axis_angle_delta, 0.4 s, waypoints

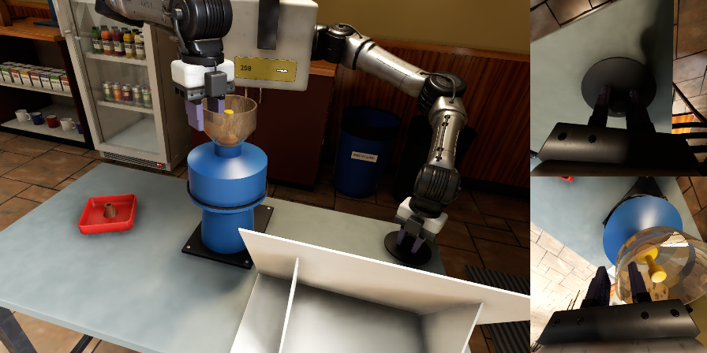R 627 -92 328, 0 0 -100, -69 73 0, 30. L 590 397 29, 0 -1 -100, 67 74 0, 27. Camera 1156 25 552, -84 0 -54, -4 100 6

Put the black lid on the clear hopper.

right position: -0.1 -0.8 6.2; rotation: 0.00 -0.02 1.00 0.9
left position: 0.0 -2.7 8.2; rotation: 0.02 -0.04 1.00 2.8; gripper: 1.9
